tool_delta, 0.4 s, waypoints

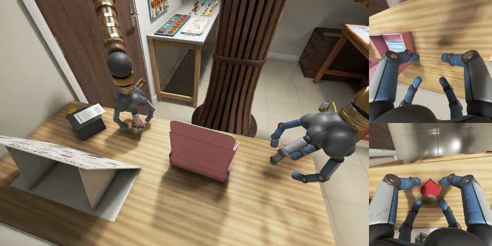R -218 567 543, 0 100 0, 41 0 -91, 76, tips 0 -48 179, 48 0 179, 0 48 179, -48 0 179. L 307 441 273, -37 93 3, 88 33 35, 82, tips 0 51 179, 51 0 178, 0 -51 178, -51 0 179. Base. Camera 1396, 0 73 69, 100 0 0

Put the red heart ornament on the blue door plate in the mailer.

R500499511500500500499t500500500i500500501m500500500r500500500 L501500499500500500501t500499500i500500500m500500500r500500500 B500500500
